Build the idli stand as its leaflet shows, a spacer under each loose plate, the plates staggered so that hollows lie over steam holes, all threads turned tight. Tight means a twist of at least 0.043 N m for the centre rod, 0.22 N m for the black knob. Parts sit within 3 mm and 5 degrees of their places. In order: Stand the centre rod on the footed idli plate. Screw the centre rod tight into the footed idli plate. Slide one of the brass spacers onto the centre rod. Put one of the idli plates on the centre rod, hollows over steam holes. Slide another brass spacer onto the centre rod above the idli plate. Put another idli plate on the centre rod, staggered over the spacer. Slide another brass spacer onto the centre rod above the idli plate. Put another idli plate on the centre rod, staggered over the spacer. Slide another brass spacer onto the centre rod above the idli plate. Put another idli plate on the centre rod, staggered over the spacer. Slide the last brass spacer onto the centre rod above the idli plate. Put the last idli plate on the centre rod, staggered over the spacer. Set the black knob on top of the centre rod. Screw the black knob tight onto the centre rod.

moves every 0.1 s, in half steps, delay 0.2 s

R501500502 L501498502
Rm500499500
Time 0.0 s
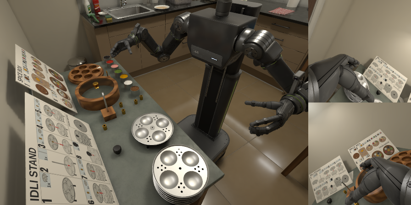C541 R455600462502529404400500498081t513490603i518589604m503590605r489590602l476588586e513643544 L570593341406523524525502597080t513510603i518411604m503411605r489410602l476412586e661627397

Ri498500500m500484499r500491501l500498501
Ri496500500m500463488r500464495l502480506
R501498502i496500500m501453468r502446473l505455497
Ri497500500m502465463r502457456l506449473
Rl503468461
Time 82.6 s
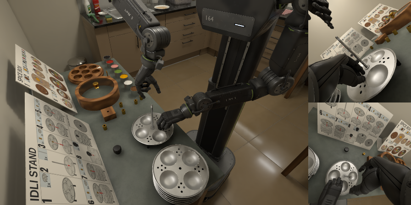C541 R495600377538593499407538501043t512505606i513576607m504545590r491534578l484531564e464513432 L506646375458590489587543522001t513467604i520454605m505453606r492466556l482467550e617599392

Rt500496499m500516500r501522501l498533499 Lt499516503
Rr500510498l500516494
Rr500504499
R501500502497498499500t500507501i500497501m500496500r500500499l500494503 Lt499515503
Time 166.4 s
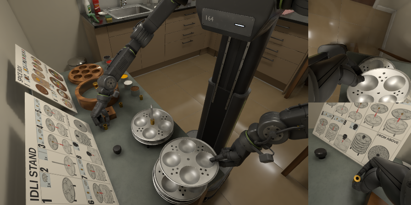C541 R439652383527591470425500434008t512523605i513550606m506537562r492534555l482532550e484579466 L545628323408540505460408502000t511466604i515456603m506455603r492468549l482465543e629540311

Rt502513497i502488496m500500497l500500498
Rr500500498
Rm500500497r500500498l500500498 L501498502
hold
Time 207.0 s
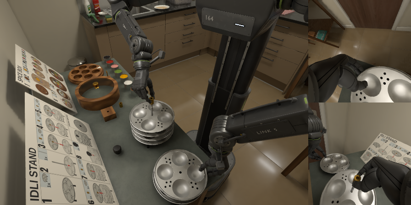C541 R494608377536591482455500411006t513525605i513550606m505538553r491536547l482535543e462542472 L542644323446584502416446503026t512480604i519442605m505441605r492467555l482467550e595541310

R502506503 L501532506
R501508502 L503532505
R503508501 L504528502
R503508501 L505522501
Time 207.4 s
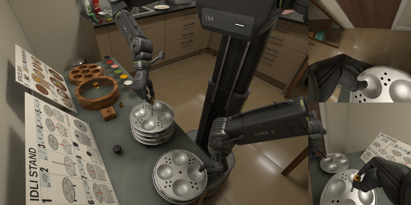C541 R494608377536591482455500411006t513525605i513550606m505538553r491536547l482535543e462542472 L542647323446584503416445504026t512480604i519442605m505441605r492467555l482467550e594543311

R503508501 L509514499
R501508502 L513508502
R501510502 L519504500
R502512503 L524500502
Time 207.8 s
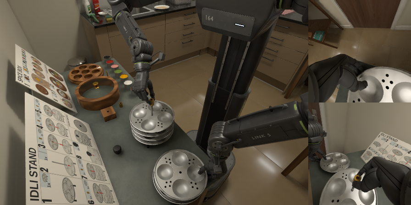C541 R494610377536591482455500411006t513525605i513550606m505538553r491536547l482535543e462543471 L543651323445584503416445505026t512480604i519442605m505441605r492467555l482467550e593546312

L531500500
L532500499
R503500501 L531500498t500498500
L528500500
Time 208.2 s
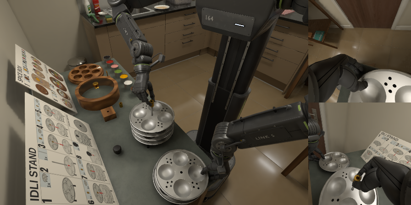C541 R494612377536591482455500411006t513525605i513550606m505538553r491536547l482535543e463544471 L546652323445584503417445505027t512481605i519442605m505441605r492467555l482467550e595546311

L521498499
L514498501t501496499
Lt501495499
hold
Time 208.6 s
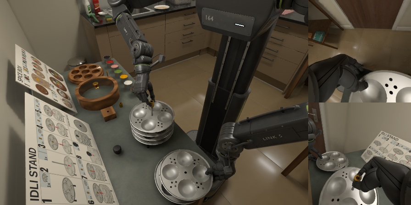C541 R494612377536591482455500411006t513525605i513550606m505538553r491536547l482535543e463544471 L550652323445584503417445505029t512483605i519442605m505441605r492467555l482467550e598545311

L498498501500500507500t500495499
L492498502500500516500
L488498503502500522500
L485498502502500527500
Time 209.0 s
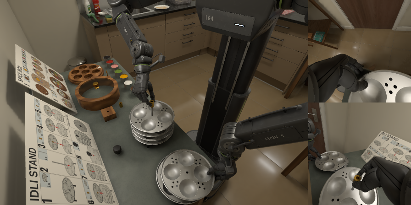C541 R494612377536591482455500411006t513525605i513550606m505538553r491536547l482535543e463544471 L550652323445583503417445505027t513481604i519442605m505441605r492467555l482467550e599545310

L485496502502500527500t500499500
L483496503502500527500t500502500
L489496502502500520500
Lt500502500
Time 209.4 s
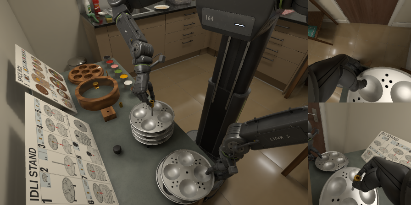C541 R495612377536591482455500411006t513525605i513550606m505538553r491536547l482535543e463544471 L548651323435576504425434505023t513477604i519442605m505441605r492467555l482467550e603546310

hold
hold
L501500502
hold
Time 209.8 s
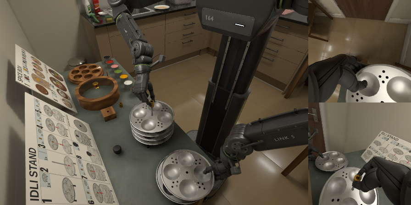C541 R494612377536591482455500411006t513525605i513550606m505538553r491536547l482535543e463544471 L546651323429570504430428504025t513479604i519442605m505441605r492467555l482467550e606547310

hold
R501508502t500513496 Lt500497500i501503500m500504500
R499518503 L499498503498502501500
R499530503 Li500503500m500504500
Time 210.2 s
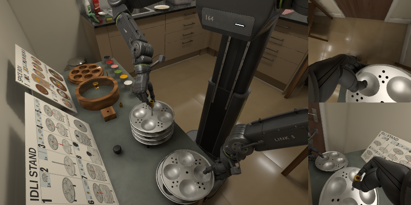C541 R494612377536591482455500411006t513525605i513550606m505538553r491536547l482535543e463544471 L546651323428570504430428504025t513479604i519442605m505442605r492467555l482467550e606547310

R501538502 Lt500498500i500504500m500505500
R501542502 Lt500498500
R503542501 Li500504500m500505500
R501540502 L501500502t500498500i500504500m500505500
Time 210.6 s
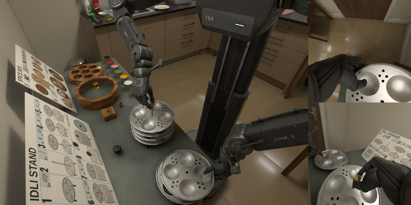C541 R494617377536591482455500411006t512525605i513550606m505538553r491536547l482535543e463547471 L546651323428569505431428505017t513476604i520446605m505447605r492467555l482467550e606547310

R501534502 Lt500497500i500504500m500505500
R501526502 Lt500497501i500499500m500501500
R501520502 Lt500497501m500499500
Lt500497500
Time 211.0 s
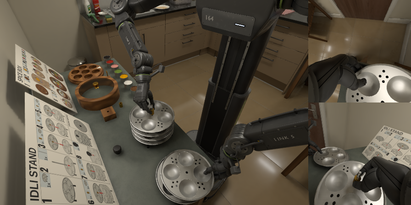C541 R494623377537591482455500411006t512525605i513550606m505538553r491536547l482535543e465551470 L546651323428569505431428505010t513473604i520450605m505452606r492467555l482467550e606547310

Lt500495500
Lt500495500
Lt499495500
Lt499495500
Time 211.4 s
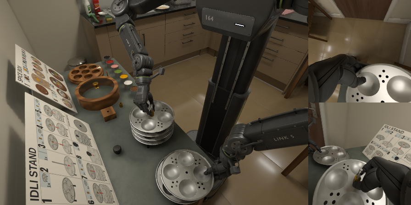C541 R494625377536591482455500411006t512525605i513550606m505538553r491536547l482535543e465552470 L546651323428569505431428505008t513469605i520448605m505451606r492467555l482467550e606547310

Lt500496499i499502500m500503499
Lt502486494i499507498m500508496r500499498l500499499
Lt503476487i498513495m499513493r500500497l500500498
Rt502510497i502490497 Lt504470482i498515494m499517491l501500498
Rt501503499i501497499 Lt504472483i498512495m498518490r500500498l501500498
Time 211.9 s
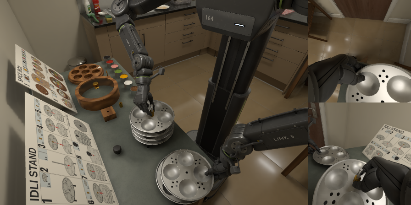C541 R494625377536591482455500411006t512525605i513550606m505538553r491536547l482535543e465552470 L545651323428569505431428505001t513464604i520450605m506451606r492466554l482467549e606547310

Rt500499500i500501500 Li498513495r500500498l501500498
Ri499501500 Lt504475485m500518489r500500498l500500498
Rt499498500i499502500 Lr500500498l500500498
Rt500498500i500502500 Lr500500498l500500498
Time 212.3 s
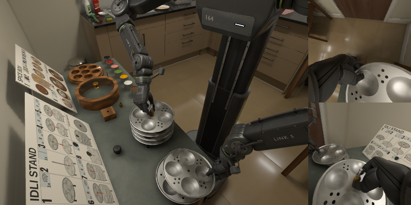C541 R494625377536591482455500411009t513524605i513551606m505538553r491536547l482535543e465552470 L546651323428570505431428505000t514461603i521451604m506451606r492466551l483467546e606547310

Rt500495500i500507500m500500501r500499501l500500501
Rt500491500i500511500m500501503 Lr500499498l500499499
Rt500486500i499515500m500499504r500499505l501498504
Rt500484499i499516499m500498507r500499504l500499503
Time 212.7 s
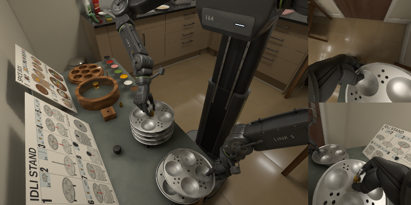C541 R494625377536591482455500411014t512520605i513556606m505538553r491535547l481535543e465552470 L546651323428570504431428505000t513461603i521452604m505452606r492467549l482467544e606547310

Rt500490499i500511499l501499505
Rt500495500m500500504r500500504 Lt503476486i496513494m499519488r500499499l500499499
Rm500500502r500500504l501499502
Rl500500501
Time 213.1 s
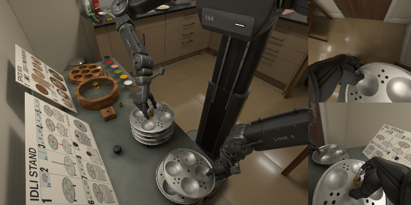C541 R494625377536591482455500411037t512505604i512573605m505536560r491534552l482533548e465552470 L546651323428570504431428505000t513461603i521451604m505452606r492466548l482466544e606547310

Rm500500501l500500501
Rl500500501
R499498503 Lr499499499
R494494506
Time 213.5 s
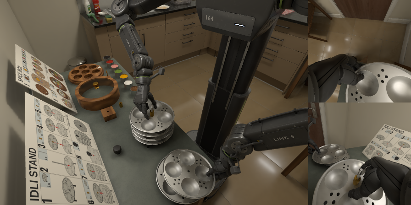C541 R494625377536591482455500411039t512504605i513574605m505537562r491534555l482533550e465552470 L546651323428570504431428505000t513461603i519452604m505452606r492465547l482465543e606547310

R486486511
R471474518
R459464525500502500500
R456466531498512501500
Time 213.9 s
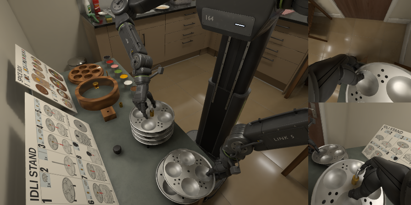C541 R493624378536591482455500411039t512504605i513574605m505537562r491534555l482533550e465551470 L546651323428570504431428505000t513461603i519452604m505452606r491464547l482465543e606547310

R461474535497526499500e504484546 Lt503477487m499519487
R466488544495544499500
R469496549493562500500
R468504556493574500500
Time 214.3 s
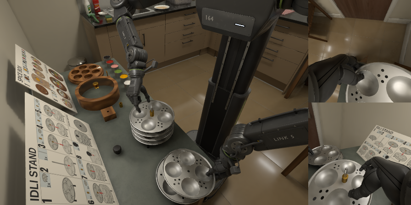C541 R486619382535591479448500414039t512504605i513574605m505537562r491534555l482533550e464547476 L546651323428570504431428505000t513461603i519452604m505452606r491464547l482465543e606547310

R469510561491580501500
R470514562489582502500
R473516563489582502500e529532529
R473520563488582500500e525532518
